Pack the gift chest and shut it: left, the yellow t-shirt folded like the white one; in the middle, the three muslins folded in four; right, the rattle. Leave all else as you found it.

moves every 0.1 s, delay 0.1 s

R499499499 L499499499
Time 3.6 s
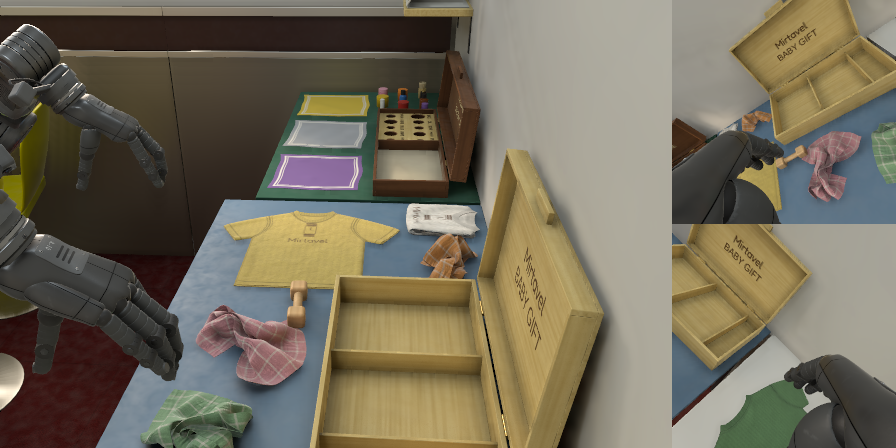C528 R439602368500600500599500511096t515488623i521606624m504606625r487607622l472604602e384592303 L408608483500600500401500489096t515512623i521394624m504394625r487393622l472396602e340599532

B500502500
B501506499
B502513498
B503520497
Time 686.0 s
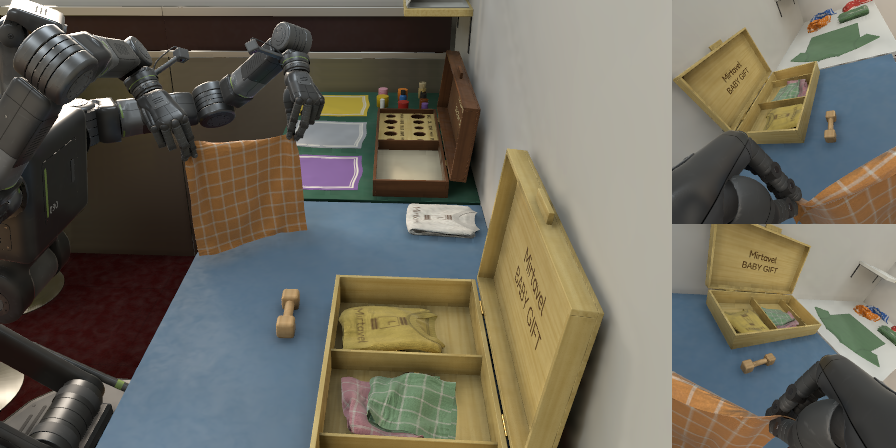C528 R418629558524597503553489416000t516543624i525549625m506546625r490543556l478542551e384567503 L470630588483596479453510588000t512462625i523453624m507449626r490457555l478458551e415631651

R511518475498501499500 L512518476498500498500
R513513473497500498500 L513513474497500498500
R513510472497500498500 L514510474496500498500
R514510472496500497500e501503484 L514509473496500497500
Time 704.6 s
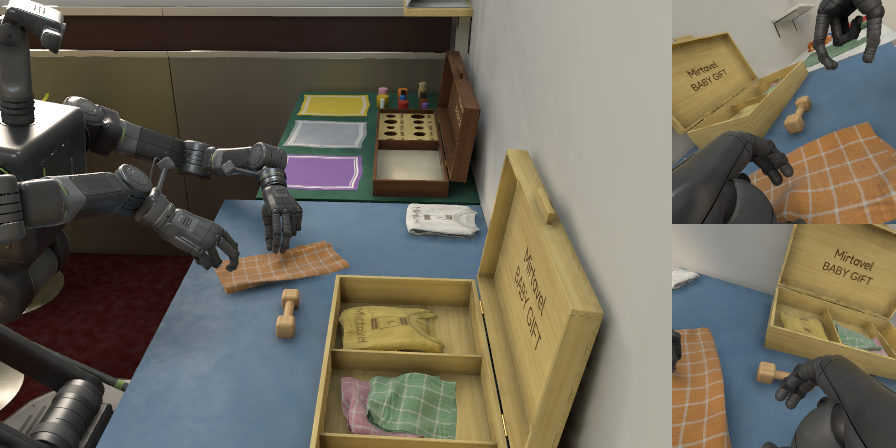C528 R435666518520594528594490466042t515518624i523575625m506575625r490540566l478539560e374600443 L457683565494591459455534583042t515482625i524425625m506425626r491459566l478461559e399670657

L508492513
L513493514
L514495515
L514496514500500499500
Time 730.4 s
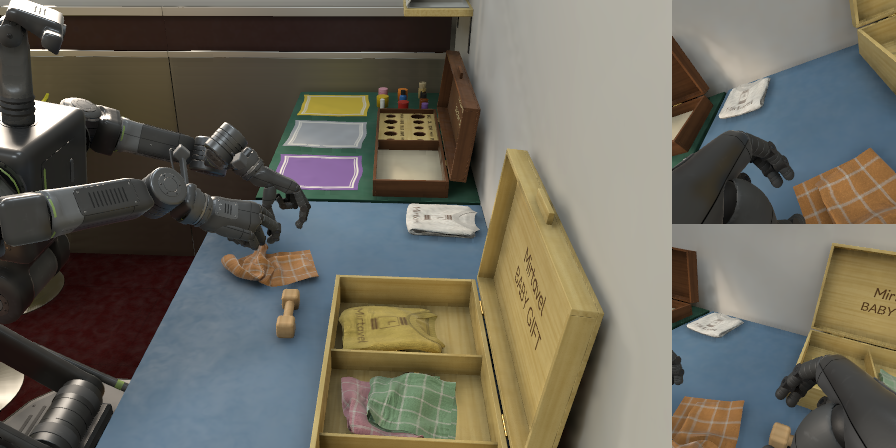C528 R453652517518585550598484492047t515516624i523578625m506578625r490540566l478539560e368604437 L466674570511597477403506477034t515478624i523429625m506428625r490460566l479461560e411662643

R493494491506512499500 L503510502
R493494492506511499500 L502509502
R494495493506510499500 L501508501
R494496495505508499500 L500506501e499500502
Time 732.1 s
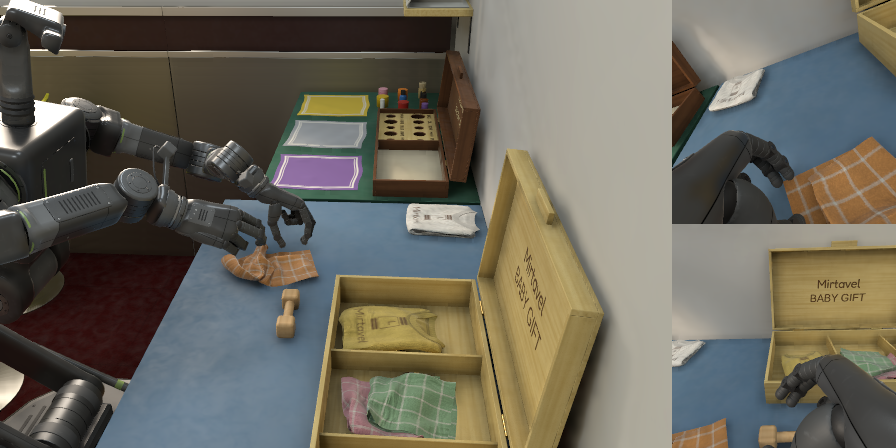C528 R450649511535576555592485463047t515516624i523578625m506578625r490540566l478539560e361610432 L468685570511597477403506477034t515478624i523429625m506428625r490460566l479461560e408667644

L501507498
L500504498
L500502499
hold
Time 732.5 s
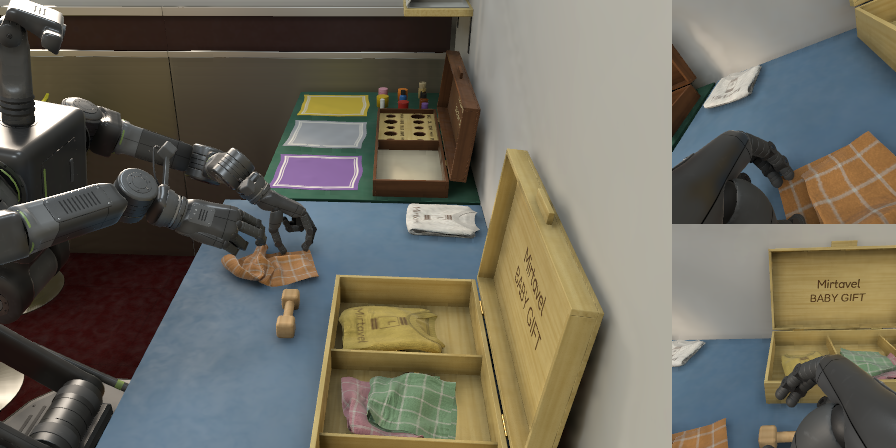C528 R450649511535576555592485463047t515516624i523578625m506578625r490540566l478539560e361610432 L468688569511597477403506477034t515478624i523429625m506428625r490460566l479461560e408668643

L499500501
hold
hold
hold
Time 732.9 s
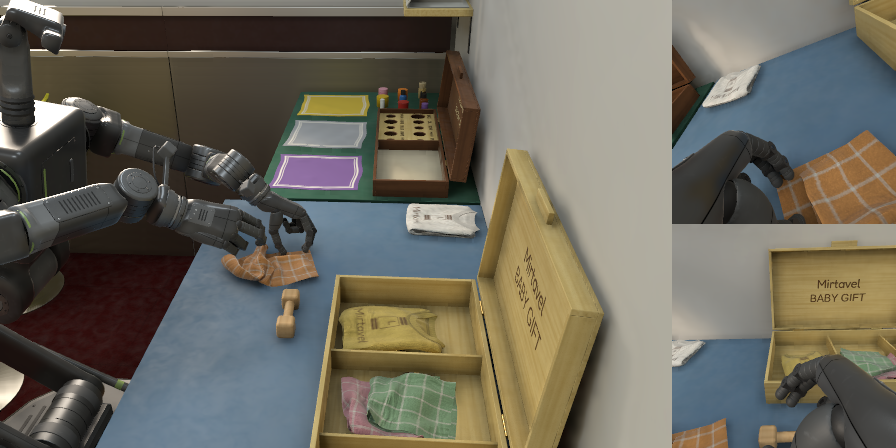C528 R450649511535576555592485463047t515516624i523578625m506578625r490540566l478539560e361610432 L468688569511597477403506477034t515478624i523429625m506428625r490460566l479461560e408668643

L499500501
L499501501
L499502501
L500502501
R499499501 L500503500
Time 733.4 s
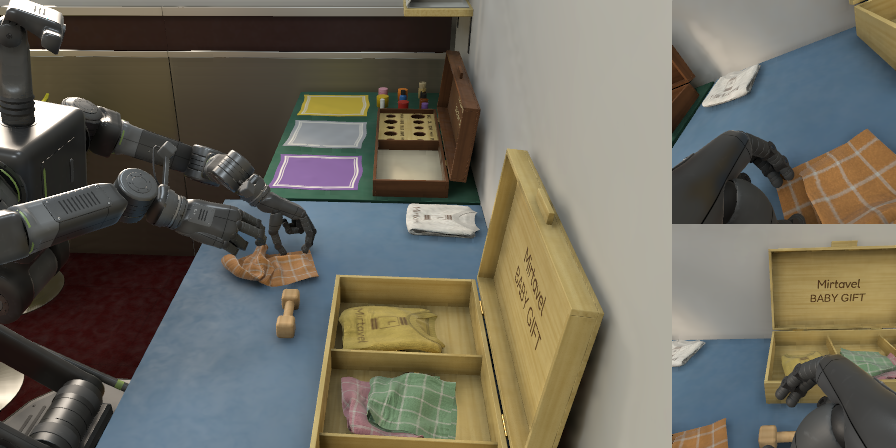C528 R450648511535576555592485463047t515516624i523578625m506578625r490540566l478539560e361610432 L468689569512597477403506477034t515477624i523429625m506428625r490460566l479461560e408668643

Lt499501501
hold
L499503501
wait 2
Lt500495500i500504500m500504500
hold
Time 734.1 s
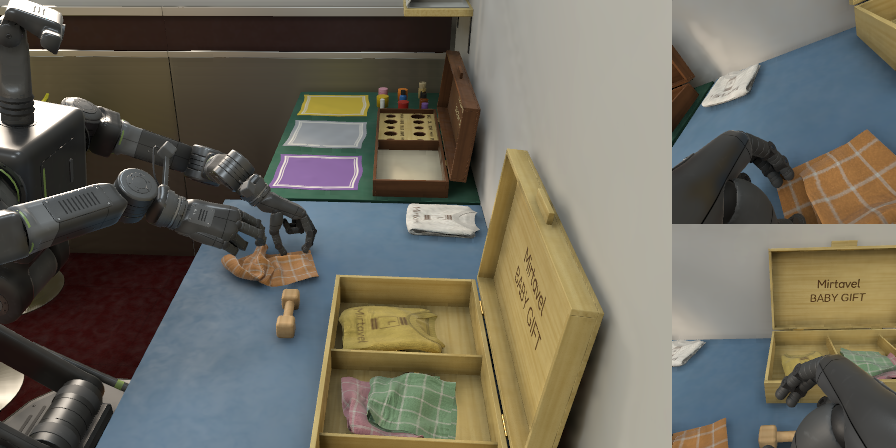C528 R450649511535576555592485463047t515516624i523578625m506578625r490540566l478539560e361610432 L468689569511597477403506477034t515477624i523429625m506428625r490460566l479461560e408668643

L499503501i500504500m500504500
Lt499496500i500504500m500504500
L499502501t499496500i500504500m500504500
Lt499496500i500504500m500504500
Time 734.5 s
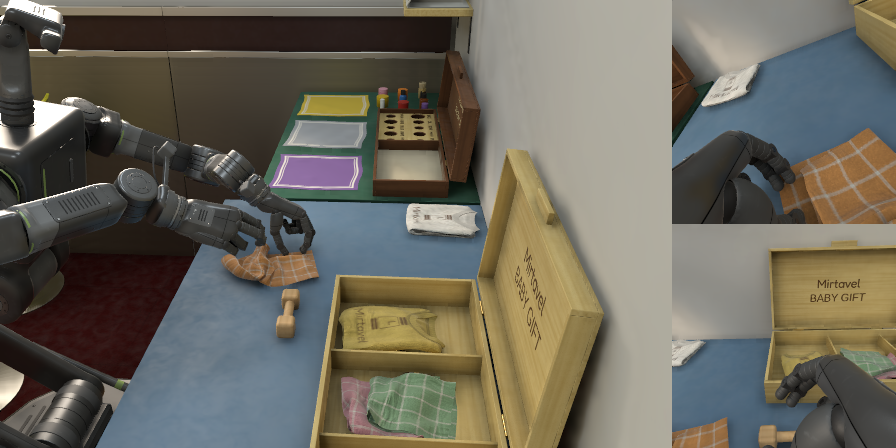C528 R450649511535576555592485463047t515516624i523578625m506578625r490540566l478539560e361610432 L468689569511597477403506477023t516472624i523434625m506434625r490460566l479461560e408668643

Lt499496500i500504500m500504500
Lt499496500i500504500m500504500
Lt499496500i500504500m500504500
Lt499496500i500504500m500504500
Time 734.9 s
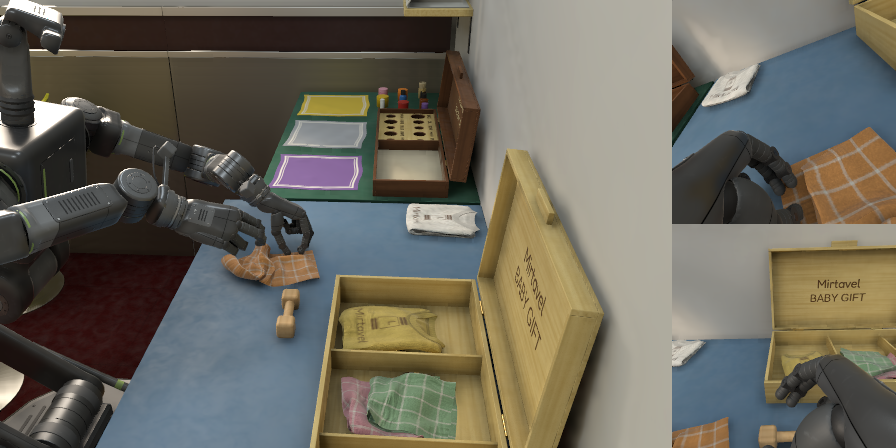C528 R450649511535576555592485463047t515516624i523578625m506578625r490540566l478539560e361610432 L468689569511597477403506477014t516467624i523439625m506438625r490460566l479461560e408668643

L499502501t499496500i500505500m500504500
L499503501t499496500i500505500m500504501
Lt499495500i500505500m500504501
Lt499495500i500505500m500505500
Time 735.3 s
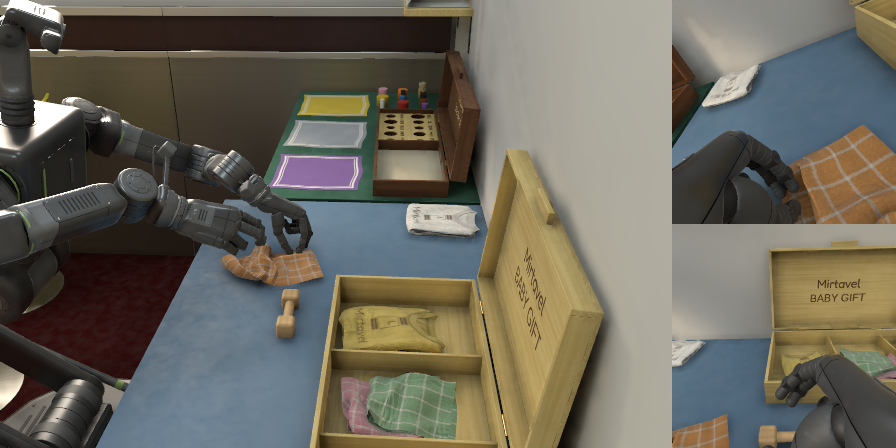C528 R450649511535576555592485463047t515516624i523578625m506578625r490540566l478539560e361610432 L469689569512597477403506476005t516463625i524445625m506442625r490460566l479461560e408668643

Lt500495500i500505500m500505500
Lt500494500i500505499m500506500
L498503500t500494500i500505499
Lt500493499m500506500
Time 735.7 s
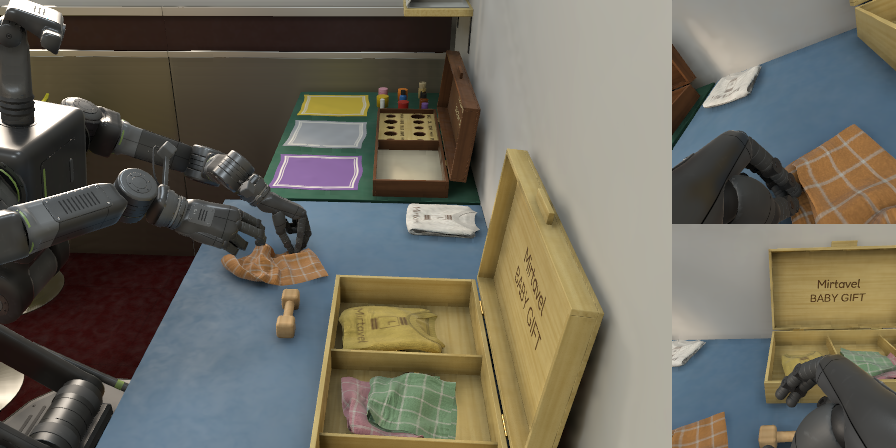C528 R450649511535576555592485463047t515516624i523578625m506578625r490540566l478539560e361610432 L469689569512597477403507476000t515459626i524450626m507447626r490460566l479461560e408668643

Lm500506500
Lt502483494i497506497m499506497r500500499l500500499
Lt503470488i495511495m498511493r500500497l500500497
R499499501 L498503500t505461481i494516492m498515490l501500497
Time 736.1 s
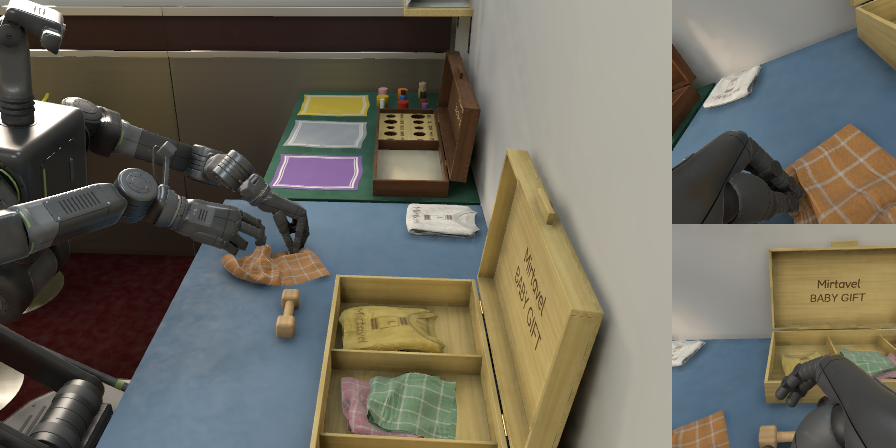C528 R450649511535576555592485463047t515516624i523578625m506578625r490540566l478539560e361610432 L469688569512597477403507476000t515458626i524452625m507450626r490460566l479461560e408668643

Lr500500497
Lt506464482r500500497l501499497
L499503501r500500497
Lr500500497l500500498
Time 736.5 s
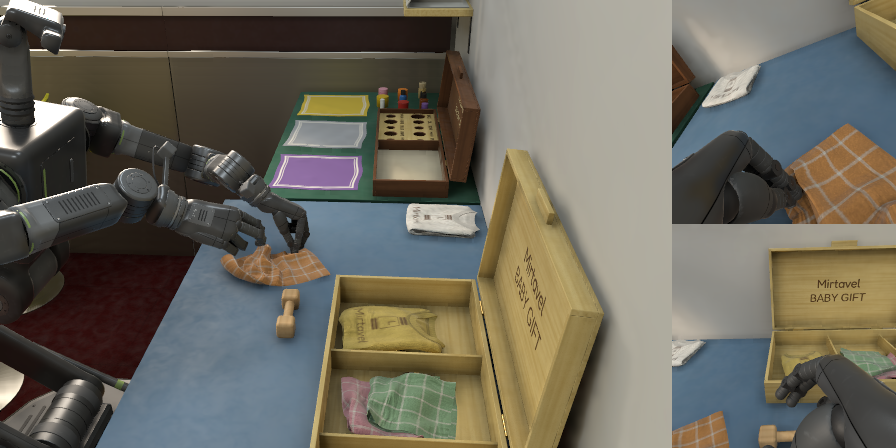C528 R450649511535576555592485463047t515516624i523578625m506578625r490540566l478539560e361610432 L469689569512597477403506477000t514453625i524452625m505451624r490460560l479460555e408668643

Lr500499497l500500498
Ll500500498
Lr500499498l500499498
L498502501r500499498
Ll500499499
Lr499499499l500499499
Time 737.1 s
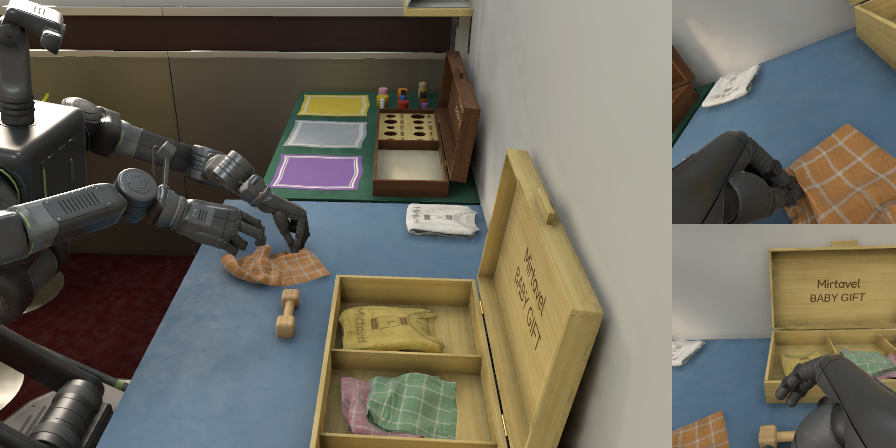C528 R450649511535576555592485463047t515516624i523578625m506578625r490540566l478539560e361610432 L469689569512597477403506477000t514453625i524452625m505451624r490458556l478458551e408668643

Lr499499499l500499499
Lr499499499
hold
Lr500499500
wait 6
L499501501
L499498502
L500495502
L500491502
L501487502
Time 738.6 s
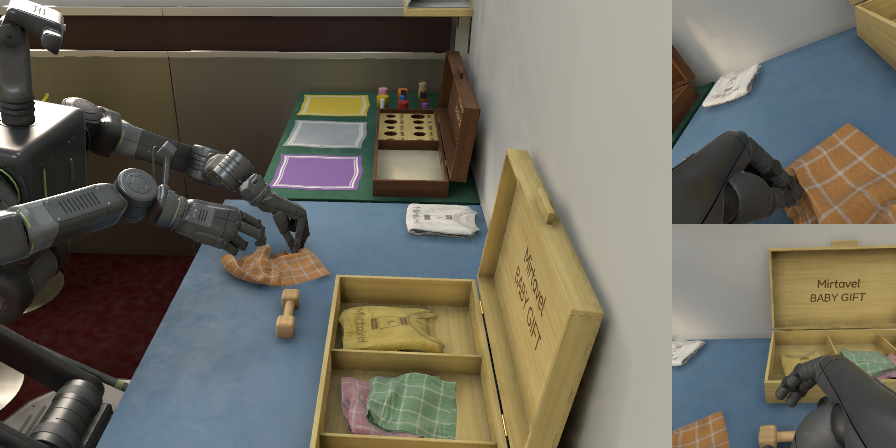C528 R450649511535576555592485463047t515516624i523578625m506578625r490540566l478539560e361610432 L469688569511597477403506477000t514453624i524452625m505451624r490457556l478458551e408668643

L501485503
L501485503
L501484502t501504500i500498501m501499501r500501502l501501502
L501484502i500497501m501498502r500502505l501502505
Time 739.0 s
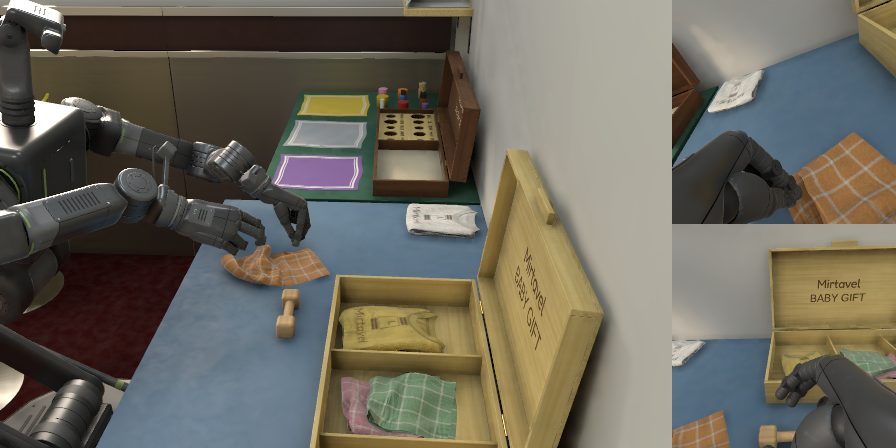C528 R450649511535576555592485463047t515516624i523578625m506578625r490540566l478539560e361610432 L469682570512597477403506477000t514453625i524452625m505451625r490457556l478458551e409665643

L501485502t501503499m500498501r500502506l501502506
L502487502t501499499m499500500r500501505
L501489502t501497498i500501499m500501499r500501503l500500503
L500492502t501496498i500502499m500502499r500500501l500500501
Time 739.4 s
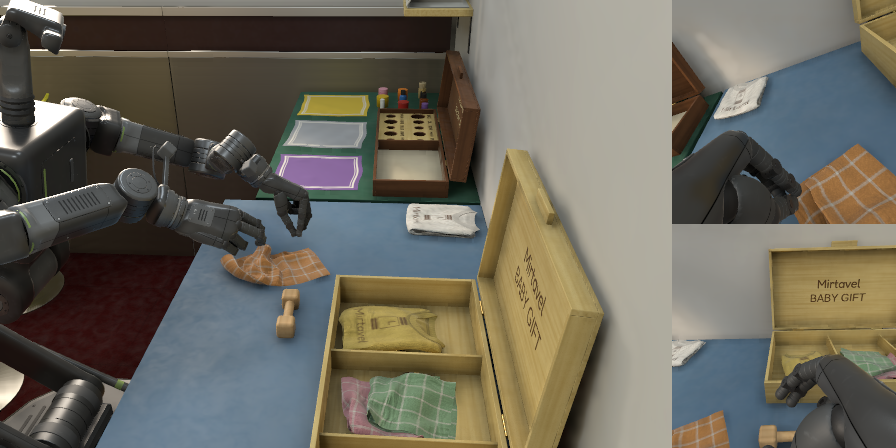C528 R450649511535576555592485463047t515516624i523578625m506578625r490540566l478539560e361610432 L470677570511597477403506477000t515458624i524449626m505449626r490459563l479461557e411663642

L500493501t501495498i500502499l500500499
Lt501495499i499503499m500502499r500499498
Ll501500498
Lr500500498
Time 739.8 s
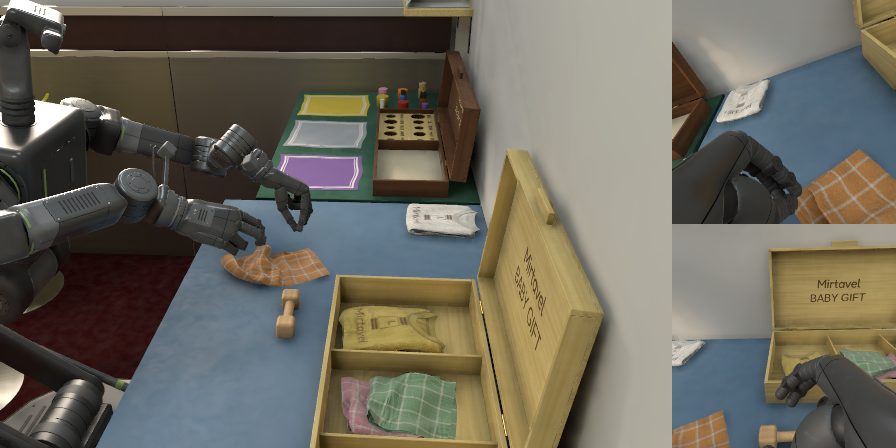C528 R450649511535576555592485463047t515516624i523578625m506578625r490540566l478539560e361610432 L471675570511597477403506477000t515457624i525449626m505450625r490459562l478461557e411662642

Ll500499499
Li499502499r500500499
L499500501t501502500i501497500m500496500r500500501l500500501
L498501500500499500500t501514500i502487501m501485501r500500502l500500502
L497503499t500522500i501481500m501481500r500501505
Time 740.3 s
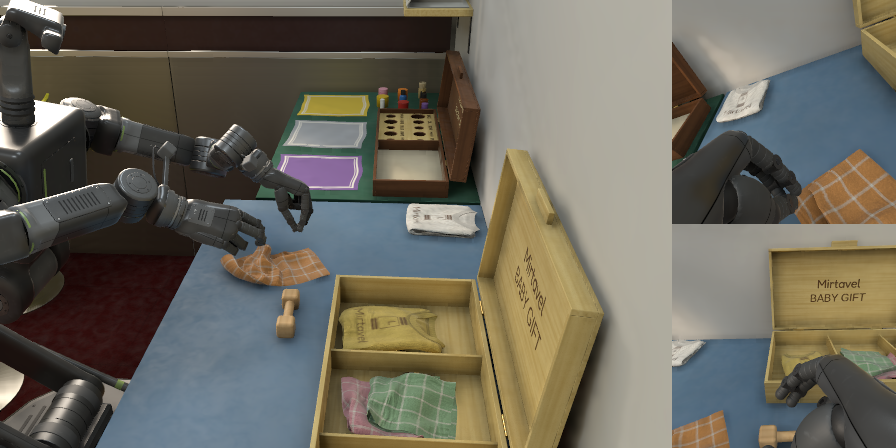C528 R450649511535576555592485463047t515516624i523578625m506578625r490540566l478539560e361610432 L470675570511597477403506476001t516461624i526445626m506444625r490459562l478460556e411662642

L496504498499498501500t500519500i499483500m501483500r500501503l500500502
L496505498499497501500i499489500r500500502
L496506498499497501500t500504500i498495500m500496500r500500501
L496507498499498501500t499501500l501500501
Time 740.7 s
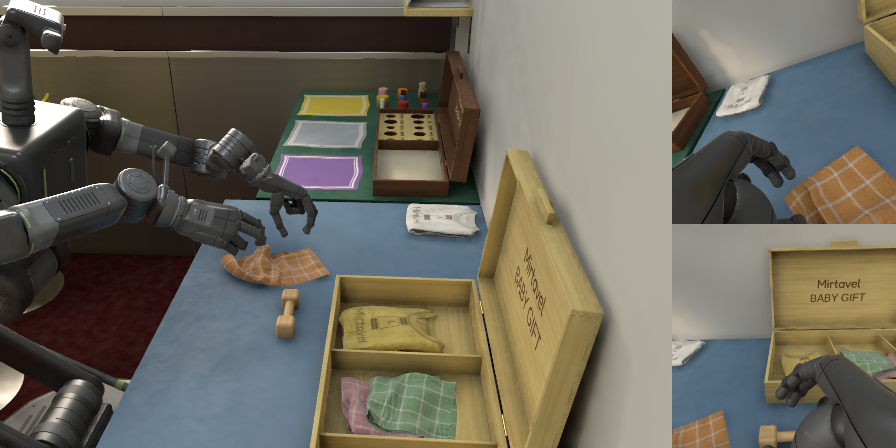C528 R450649511535576555592485463047t515516624i523578625m506578625r490540566l478539560e361610432 L469678569511597477404504473037t516479624i525427626m507427625r490460566l478460558e411664640

L496507498499498500500t499501500
L496507498499498500500l500501501e499502500
L497507499499498500500l500501501
L498507500
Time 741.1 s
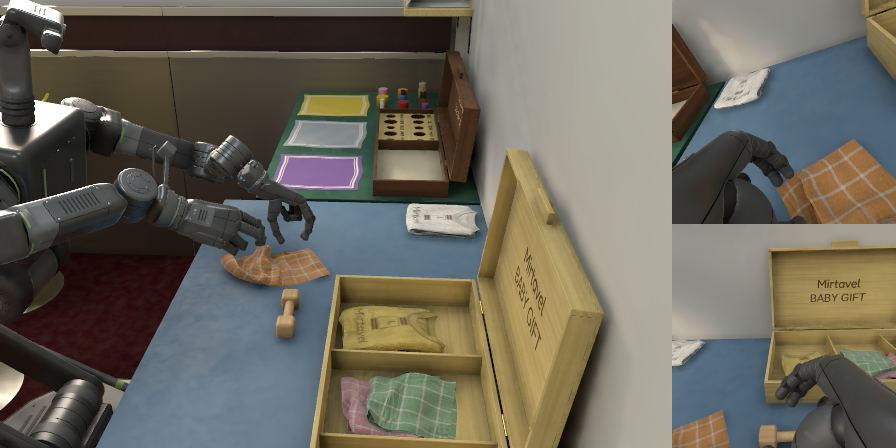C528 R450649511535576555592485463047t515516624i523578625m506578625r490540566l478539560e361610432 L468681568511596476405504470038t515480624i524427626m506427625r490460566l478461560e410665640

L498508500500499501500
L499507500
L499507501500500500500
L499507501
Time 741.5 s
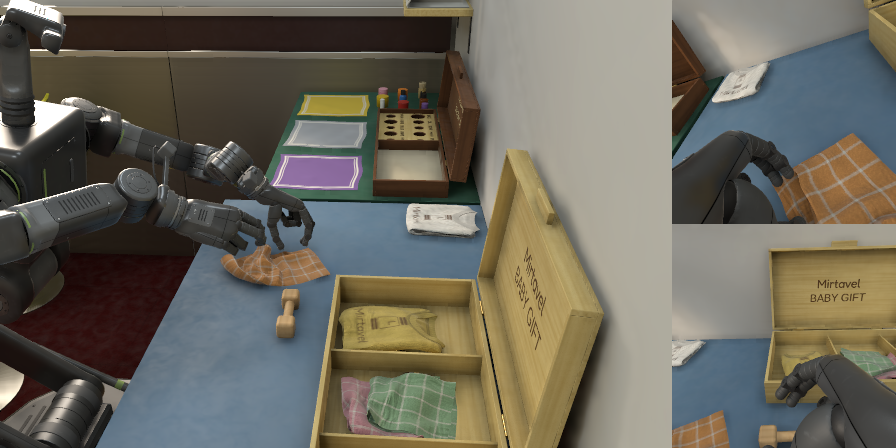C528 R450649511535576555592485463047t515516624i523578625m506578625r490540566l478539560e361610432 L468684568511596476405503469038t515480624i524427626m506427625r490460566l479461560e409667640

L499508501
L499507501
L499506501
L499504501
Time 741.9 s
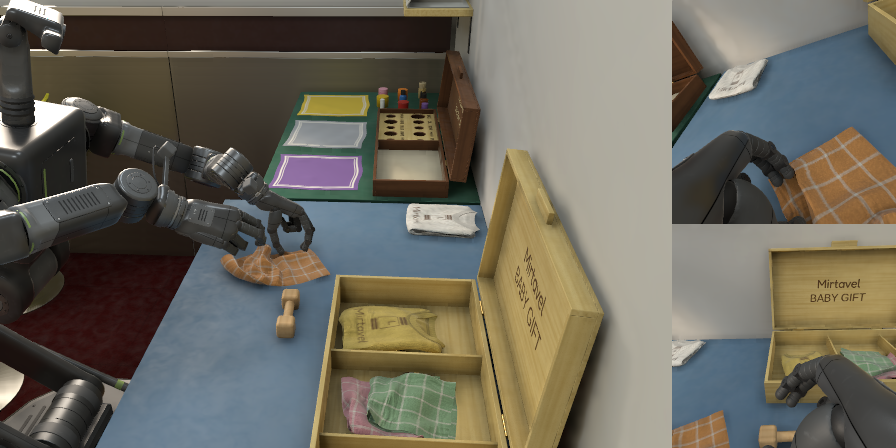C528 R450649511535576555592485463047t515516624i523578625m506578625r490540566l478539560e361610432 L468688568511596476405503469038t515480624i524427626m506427625r490460566l479461560e408669640

L500502501
hold
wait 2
L499500500
L499501500
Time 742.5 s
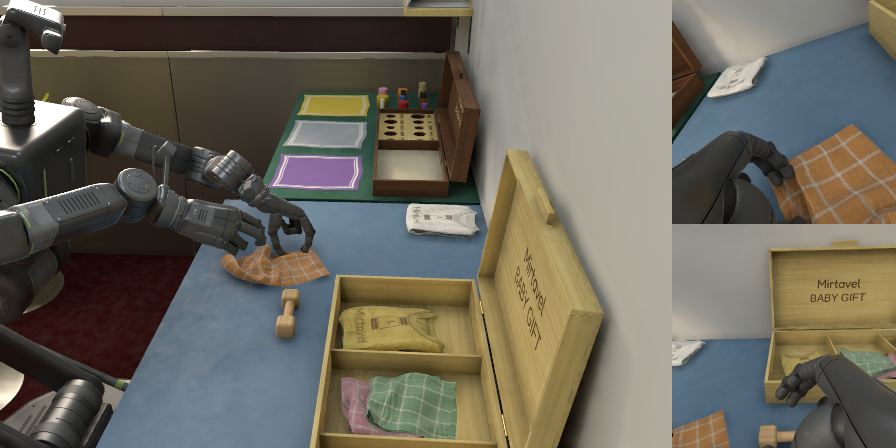C528 R450649511535576555592485463047t515516624i523578625m506578625r490540566l478539560e361610432 L468689568511596476405503469038t515480624i524427626m506427625r490460566l479461560e408669640

L499503501
L499503501
hold
L499504501
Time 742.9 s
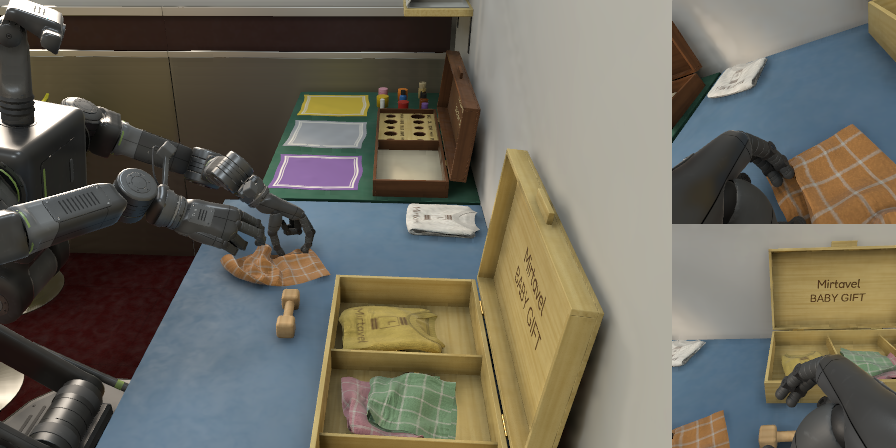C528 R450649511535576555592485463047t515516624i523578625m506578625r490540566l478539560e361610432 L468689568512596476405504469038t515480624i524427626m506427625r490460566l479461560e408669640

Lm500499501
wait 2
L499501501t500499501
L498498501
L499496501
L499494501t499500500m499499501
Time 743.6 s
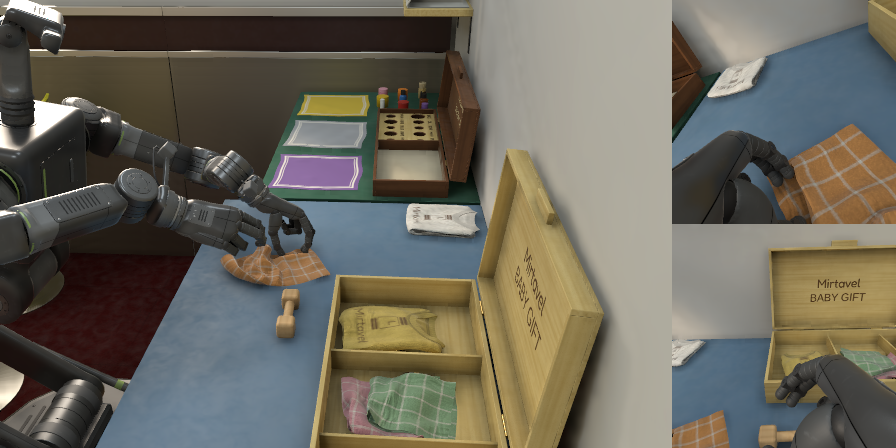C528 R450649511535576555592485463047t515516624i523578625m506578625r490540566l478539560e361610432 L468688568511596476405503469038t515479625i524427626m507426626r490460566l479461560e408669640

Lm500499500
Lt500501499m500500499
Lm500501499
hold
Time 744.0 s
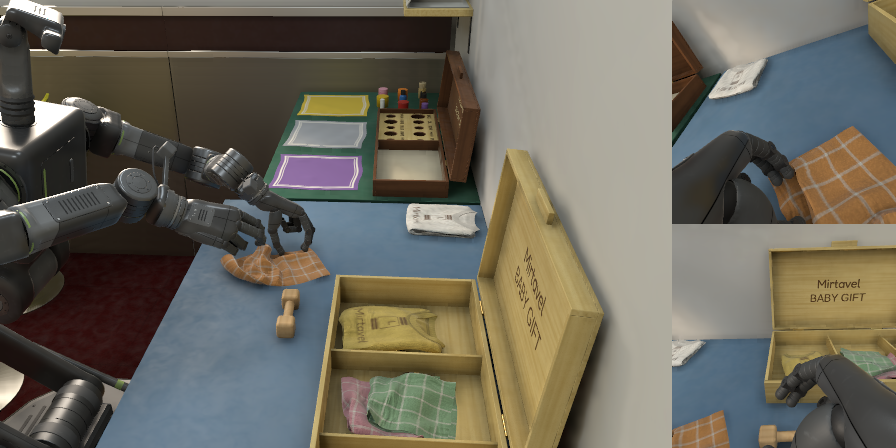C528 R450649511535576555592485463047t515516624i523578625m506578625r490540566l478539560e361610432 L468687568511596476405503469038t515480624i524427626m506426625r490460566l479461560e408669640

Lt500497500i500504500m500503500
L500498501t500496500m500505500
L501497501t500496500m500504500
L502496501t500493499i500505499m500503499r500500499l500500499
L502496501t500499500i500501499m500501500r500499500l501500500
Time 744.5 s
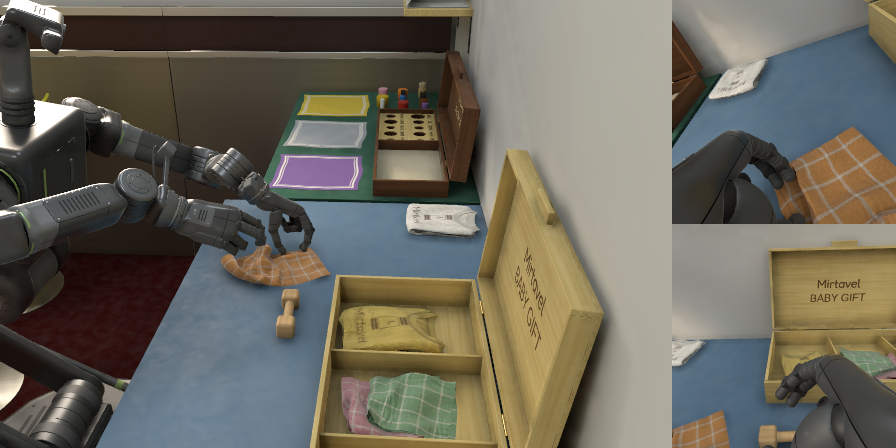C528 R450649511535576555592485463047t515516624i523578625m506578625r490540566l478539560e361610432 L468687568511596476405503469031t515476624i524430626m506431625r490460566l479461560e408668640

L502497502t500497499i500502499m500502499
L503497502t500502501i500498501m500499501
hold
L501498501
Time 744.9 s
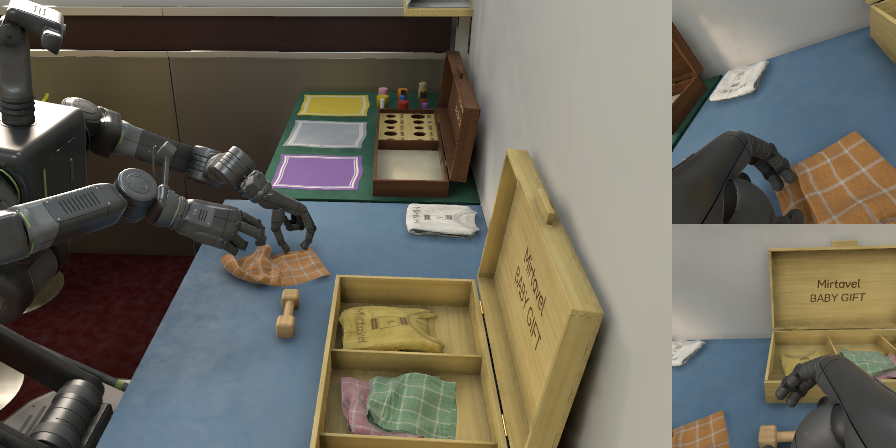C528 R450649511535576555592485463047t515516624i523578625m506578625r490540566l478539560e361610432 L469686568511596476405503469026t515473624i524432625m506432625r490459566l479461560e409668640

Lr500501500
L500500501499499500500
L499502501
L499503501500500500500
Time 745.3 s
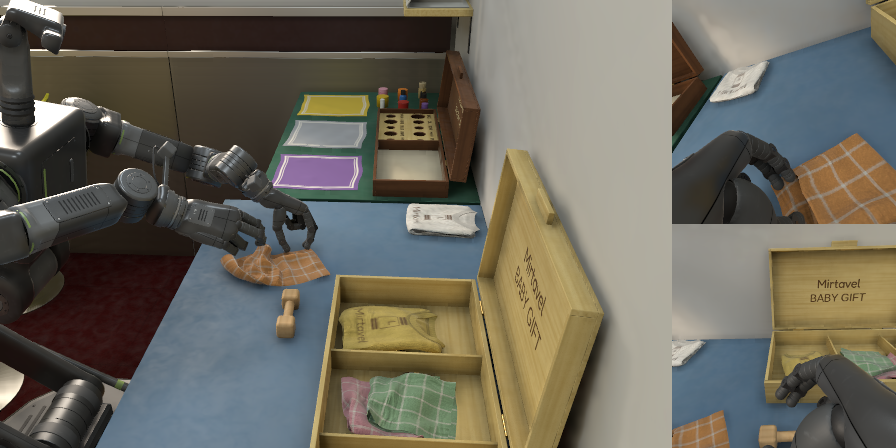C528 R450649511535576555592485463047t515516624i523578625m506578625r490540566l478539560e361610432 L470686568511596476405503469030t515475625i524431626m506431626r490460566l479461560e409668640

L499503501
L499503501
L499503501
L500502501
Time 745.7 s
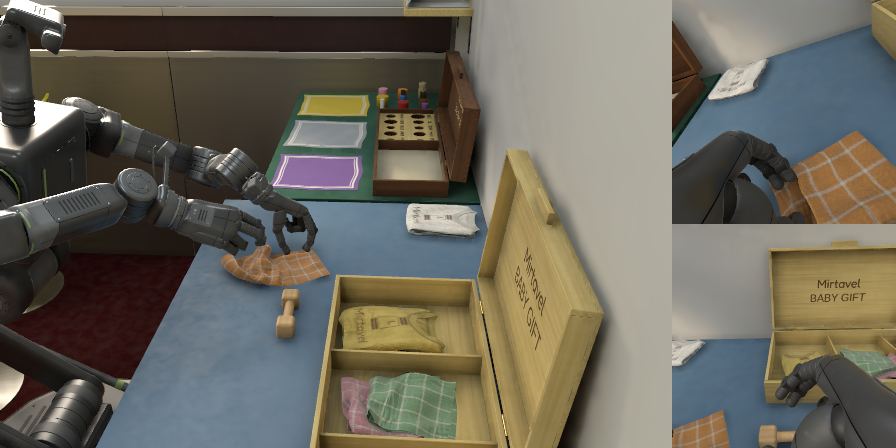C528 R450649511535576555592485463047t515516624i523578625m506578625r490540566l478539560e361610432 L470688568511596476405503469030t515475625i524431626m506431626r490460566l479461560e408669640

hold
L499499501
hold
hold
hold
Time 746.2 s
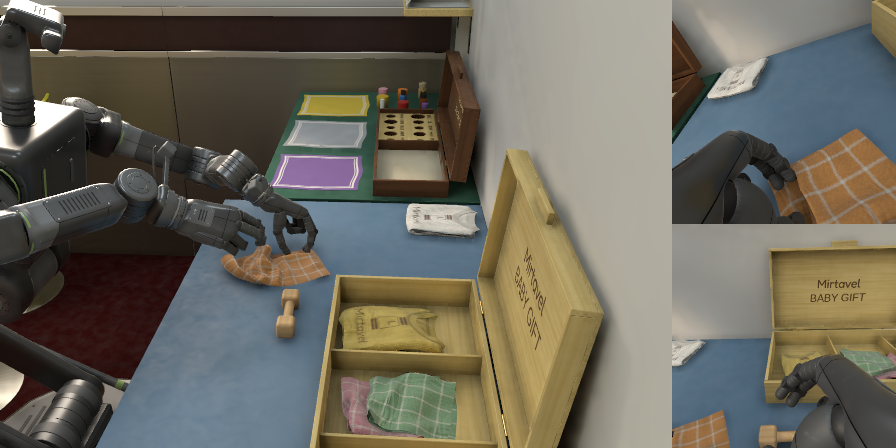C528 R450649511535576555592485463047t515516624i523578625m506578625r490540566l478539560e361610432 L470689568511596476405503469030t515475625i524431626m506431626r490460566l479461560e408669640

hold
L499500501
L499502501
L499503501
L499504501
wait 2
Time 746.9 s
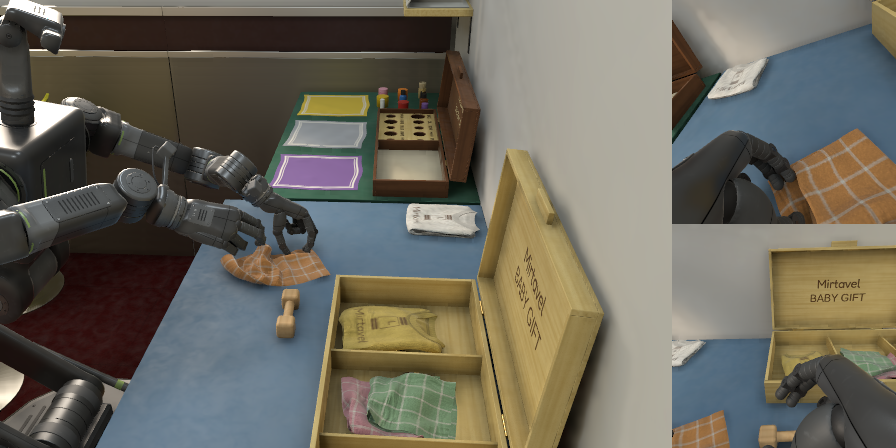C528 R450649511535576555592485463047t515516624i523578625m506578625r490540566l478539560e361610432 L470689568512596476405504469029t515475625i524431626m506431625r490460566l479461560e408669640

hold
Lt500494499i500507499m500505500
hold
Lt500495500i500506500
Lt500497500i500505500m500504500
Lt500497500i500505500m500504501
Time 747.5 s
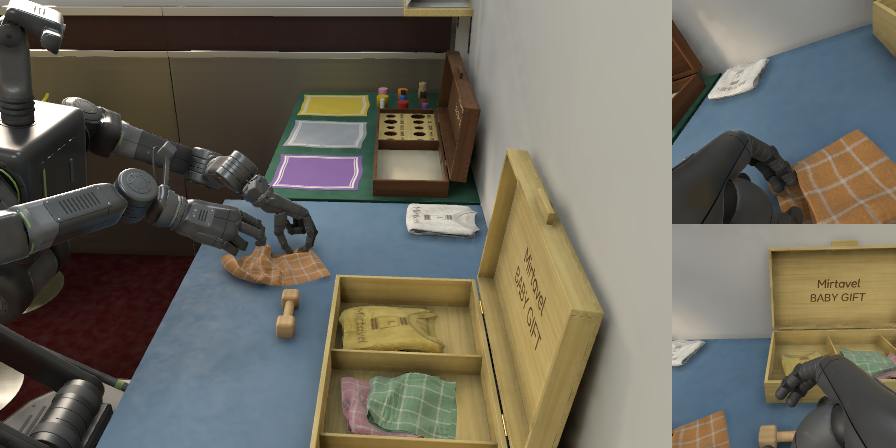C528 R450649511535576555592485463047t515516624i523578625m506578625r490540566l478539560e361610432 L470689569512596476405504469019t515470624i524438625m507435625r490460566l479461560e408669640

L498504500t500497500i500506500
Lt500496500i500505500m500504501
L498504500i500506500m500504500
Lt499496500i500506500m500505500
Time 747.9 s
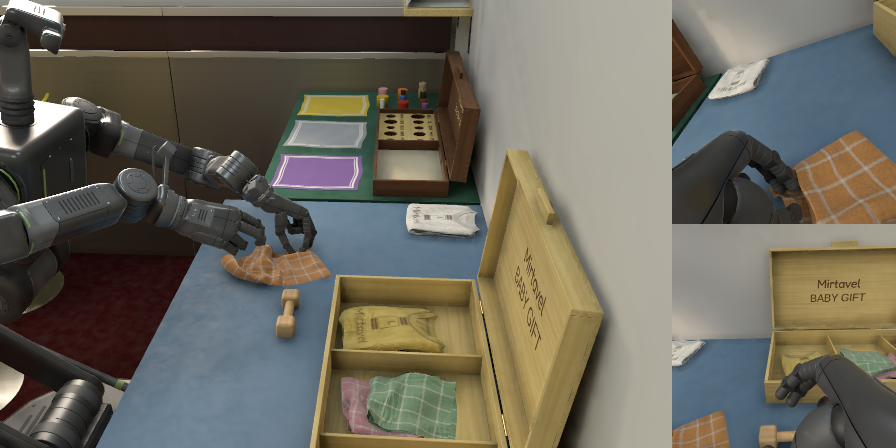C528 R450649511535576555592485463047t515516624i523578625m506578625r490540566l478539560e361610432 L470689569512596476405504469010t516466624i524445626m507439625r490460566l479461560e408669640

Lt499496500i500506499m499504500
Lt500496500i500506498m499504501
Lt500495500m500503501
Lt500495500m500504501
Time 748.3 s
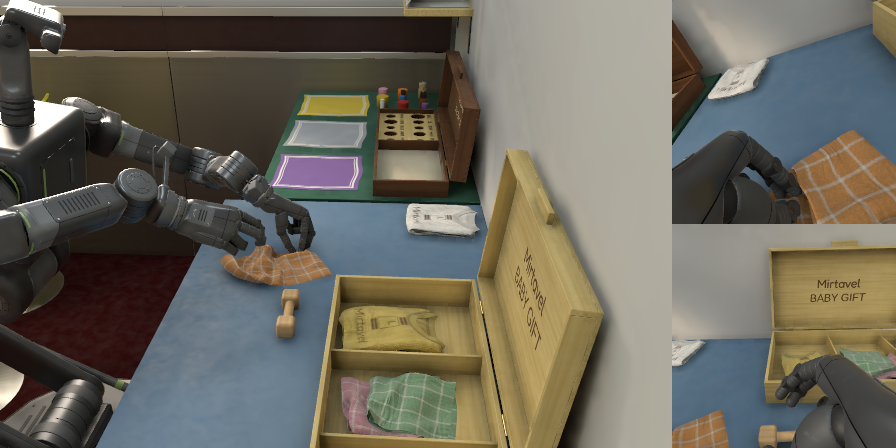C528 R450649511535576555592485463047t515516624i523578625m506578625r490540566l478539560e361610432 L470689569512596476405504469002t515463625i524450625m506443624r490460566l479461560e408669640

L498504500t500493499m500504500
Lt500497499m500505500
hold
Lm500505500
L497503500i499500500m499505500
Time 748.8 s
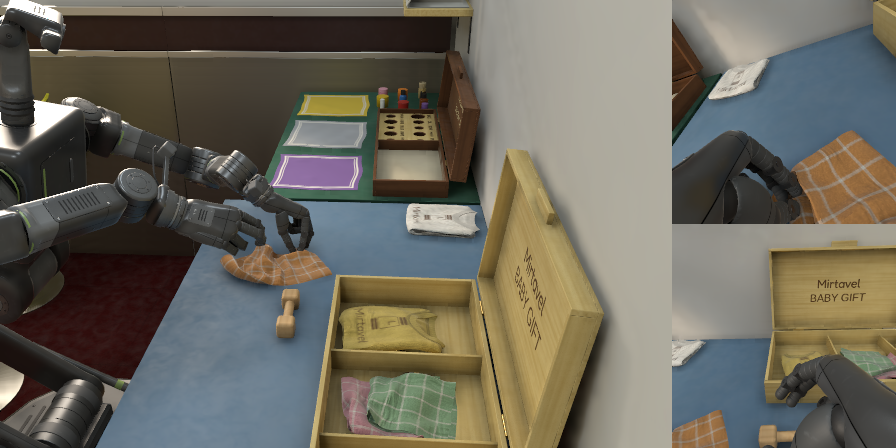C528 R450649511535576555592485463047t515516624i523578625m506578625r490540566l478539560e361610432 L470689569512596476405504469000t514464625i525451625m507447625r490460566l479461560e408669640

Lm499505500
L498504500i499500500m500506500
Lt502484495i498506498m499505497r500499499l500500499
Lt503472489i496512495m499510494r500500497l500500497
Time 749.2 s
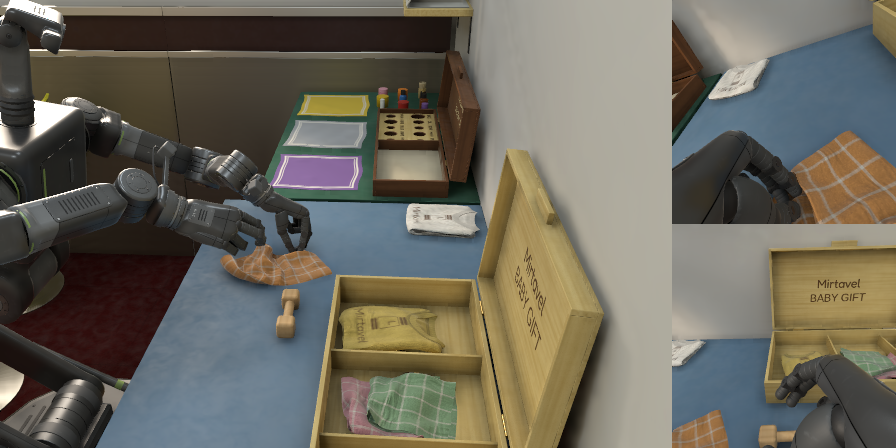C528 R450649511535576555592485463047t515516624i523578625m506578625r490540566l478539560e361610432 L470688569512596476405504469000t514465625i524449626m507451626r490460566l479461560e408669640

Lt505463482i495516492m498514490
L498503500m498514492r500500497l501500497
Lr500500497
Li497517492r500500497l501500498
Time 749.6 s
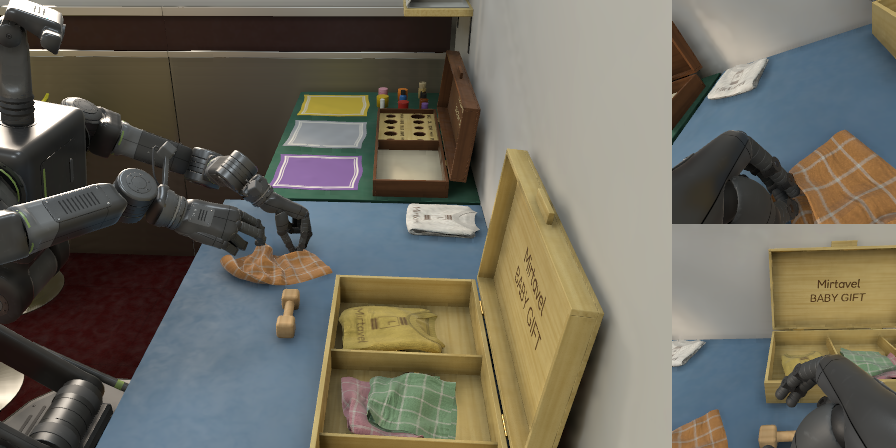C528 R450649511535576555592485463047t515516624i523578625m506578625r490540566l478539560e361610432 L470689568512596476405504469000t513462625i522449625m506450625r491460562l480461556e408669640

Lr500500497l500500498
L498504501r500500497l500500498
Ll500500498
Lr499499498l500499498
hold
Ll500499499
Lr500499499l500499499
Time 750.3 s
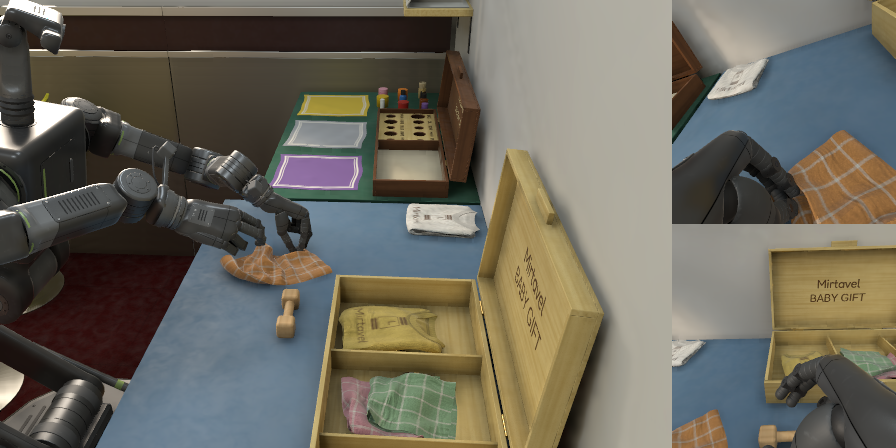C528 R450649511535576555592485463047t515516624i523578625m506578625r490540566l478539560e361610432 L470689568512596476405504469000t513462625i522449625m505450625r490459557l478459551e408669640

hold
Lr500499499l500499499
Lr500499499
Lr500498499
L498505501
hold
L498504501
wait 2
L499502501
L499500502
L499496503
L500492503
